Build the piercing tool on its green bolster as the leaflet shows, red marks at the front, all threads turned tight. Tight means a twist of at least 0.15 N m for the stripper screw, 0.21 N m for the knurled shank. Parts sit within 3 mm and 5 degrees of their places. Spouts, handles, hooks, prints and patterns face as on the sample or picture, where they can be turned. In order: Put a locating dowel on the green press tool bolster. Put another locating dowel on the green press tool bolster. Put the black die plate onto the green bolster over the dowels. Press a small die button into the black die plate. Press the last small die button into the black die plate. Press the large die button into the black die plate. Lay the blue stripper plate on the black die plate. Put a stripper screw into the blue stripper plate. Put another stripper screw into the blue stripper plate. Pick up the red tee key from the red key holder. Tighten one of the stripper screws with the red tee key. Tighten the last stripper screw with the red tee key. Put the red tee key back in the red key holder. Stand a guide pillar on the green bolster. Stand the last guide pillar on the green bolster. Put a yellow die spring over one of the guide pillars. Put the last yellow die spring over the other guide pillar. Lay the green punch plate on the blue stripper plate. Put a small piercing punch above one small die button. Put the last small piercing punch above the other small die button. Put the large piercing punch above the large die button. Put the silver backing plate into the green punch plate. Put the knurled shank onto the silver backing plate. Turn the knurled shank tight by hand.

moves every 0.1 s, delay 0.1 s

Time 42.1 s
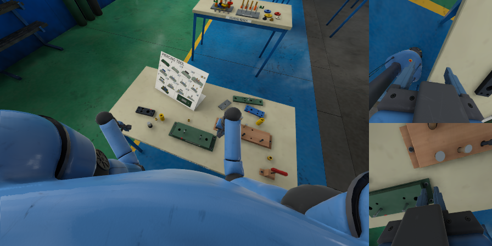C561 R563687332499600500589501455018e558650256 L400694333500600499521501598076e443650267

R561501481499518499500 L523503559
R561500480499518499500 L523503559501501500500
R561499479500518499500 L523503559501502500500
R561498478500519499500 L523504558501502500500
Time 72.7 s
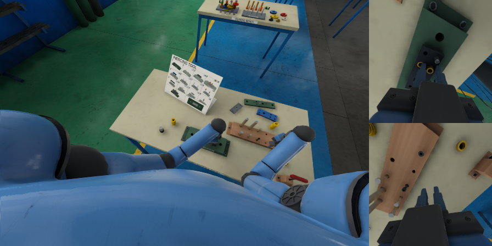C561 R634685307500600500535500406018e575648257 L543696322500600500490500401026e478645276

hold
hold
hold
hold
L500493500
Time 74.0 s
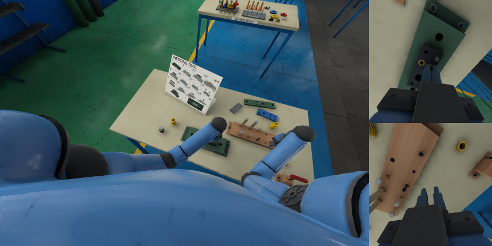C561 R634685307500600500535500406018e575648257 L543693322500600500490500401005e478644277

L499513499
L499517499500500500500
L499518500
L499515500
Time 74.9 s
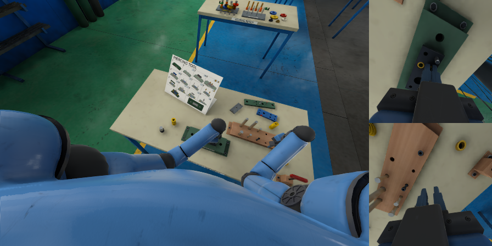C561 R634685307501600500535500406018e576648257 L544696323500600501490501401005e479645278

R513506495500502500500 L496490499
R523510488500504500500 L482477500500495500500
R531514481500506500500 L465470500500489500500
R537516476500507500500 L449480499500485500500
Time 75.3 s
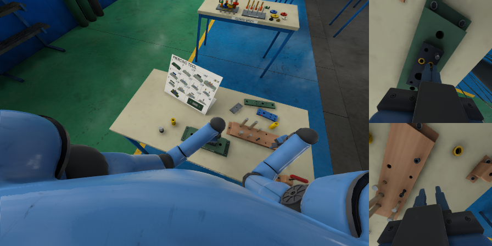C562 R639688304500600500532500405034e577647256 L539691322500600500493500400005e475646275

R541517474500507500500 L440493498500483500500
R540518476500507500500 L437502499500482500500
R536517480500506500500 L437506501500482500500
R526512486500505500500 L437507501500482501500
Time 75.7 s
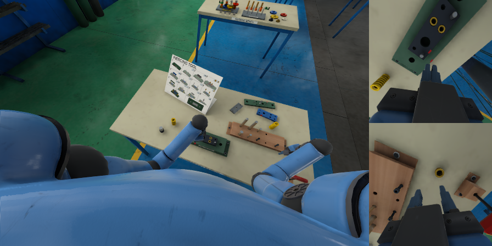C561 R657695294499600500522500402046e587645257 L516686322501600500517500401005e461650268

R516507491500503499500 L437507502500482501500
R507503495 L437506504500482501500
L437504506500481501500
L437502509500481501500
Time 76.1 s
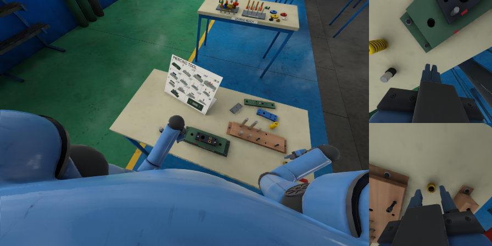C561 R664699289500600500517500401046e592643256 L488689323500600500543500409005e449651256

L438501511500482501500
L438500513500482501500
L438498514500481501500
L439497515500481501500
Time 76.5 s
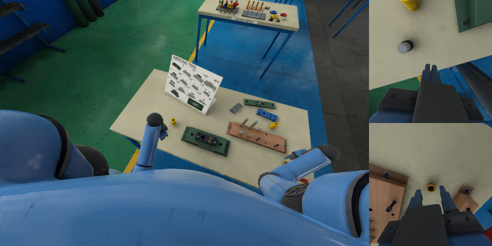C561 R664699289500600500517500401046e592643256 L461690327501600500566499425005e449651251

L438496516500481501500
L438496517500482501500
L439495517500482501500
L439495518500482501500
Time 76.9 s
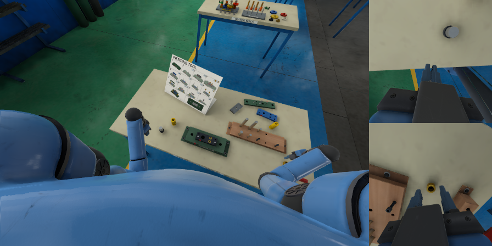C561 R664699290500600500517500401046e592643256 L435689334501600499584499446005e450651258

L440494519500482501500
L442493518501482501500
L447494517501484501500
L461495513500488501500
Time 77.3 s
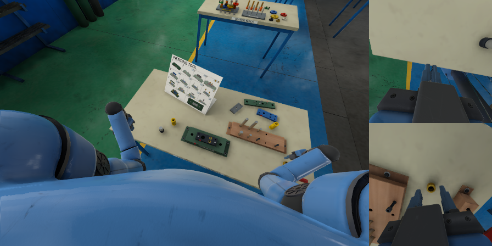C562 R664699289500600500517500401046e592643256 L409686341501600500595499470005e442650272

L476496508500493501500
L488498504500496501500
L496499501
hold
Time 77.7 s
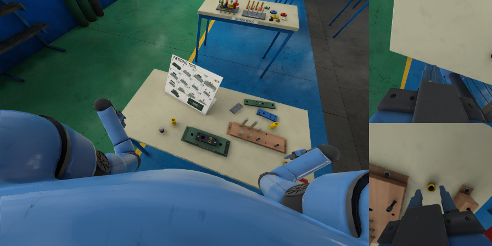C562 R664699289500600500517500401046e592643256 L397685345500600500598500483005e437648279

hold
hold
hold
hold
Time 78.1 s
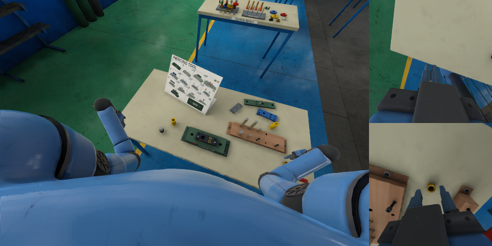C561 R664699289500600500517500401046e592643256 L397685345500600500599500483005e437648279

R500505500
R499510499
R499513499
R500512499500500500469
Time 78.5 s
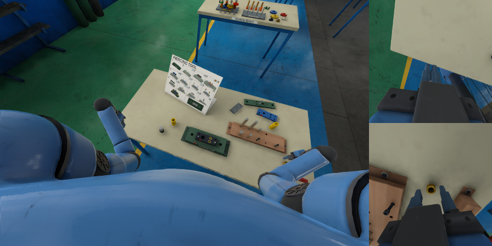C561 R664702289500600500517500401046e592643256 L397685345500600500599500483005e437648279

R500508499
R500503500
hold
hold
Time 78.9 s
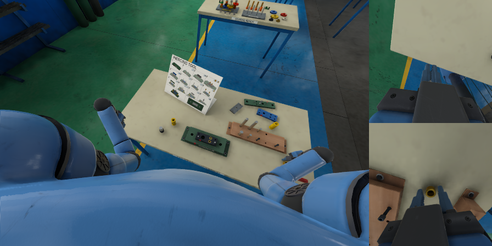C561 R664705289500600500517500401031e592643256 L397685345500600500599500483005e437648279

hold
hold
hold
R500495500
R498488501
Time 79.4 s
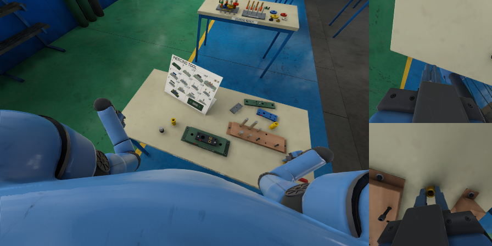C561 R664705289500600500517500401025e591643256 L397685345500600500599500483005e437648279

R491477507500495500500
R482469515500489500500
R470469526500482500500
R460475535500477501500
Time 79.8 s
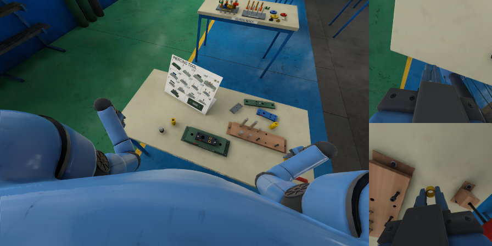C561 R658694294500600500528500404025e589644257 L397685345500600500599500483005e437648279

R455481539500474501500
R453486540500472501500
R452489540500472500500
R451491538500472501500
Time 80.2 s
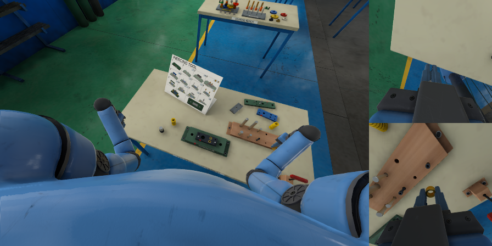C562 R639686311500600500564500423025e581646260 L397685345500600500599500483005e437648279

R448493534500471501500
R445495530500470501500
R442497524501469500500
R440498519501469501500
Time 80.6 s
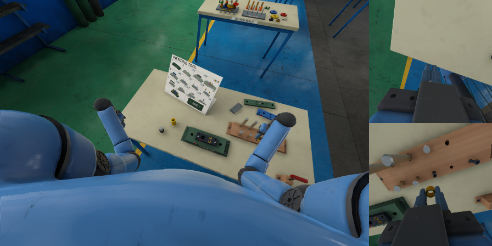C562 R616684325500600500591500458025e573647262 L397685345500600500599500483005e437648279

R439500515500469501500
R438501512500469501500
R437503508500470501500
R438503506500470501500
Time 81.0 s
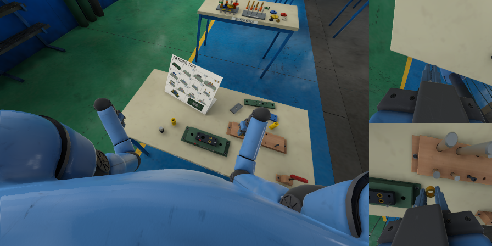C561 R589683331500600500600500503025e564649260 L397685345500600500599500483005e437648279

R437504503500470500500
R437505501500471500500
R437506499500471501500
R438505499500471501500
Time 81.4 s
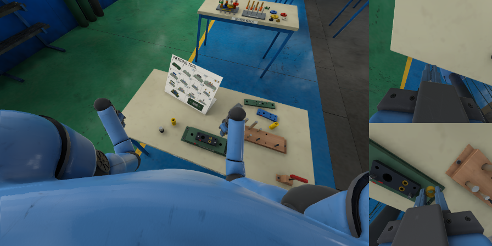C561 R561685332501600500589499546025e558650256 L397685345500600500599500483005e437648279

R441506497500473501500
R446506496500476501500
R460505497500482501500
R476503498500489501500
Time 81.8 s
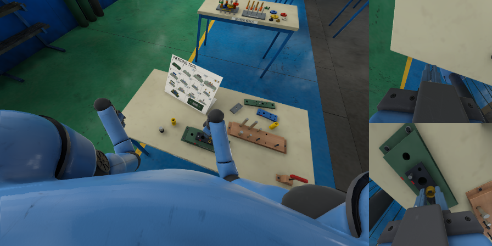C561 R537688330501600500565500576025e554650255 L397685345500600500599500483005e437648279

R489501499500495501500
R496500500
hold
hold
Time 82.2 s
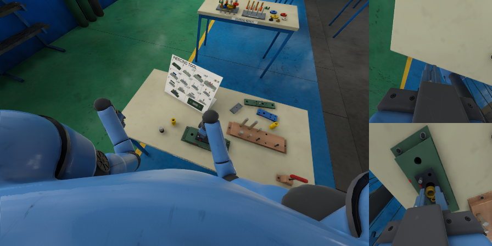C561 R532688330500600500559500581025e552650255 L397685345500600500599500483005e437648279

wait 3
R500503500
R500506500
R500510499
R500512499
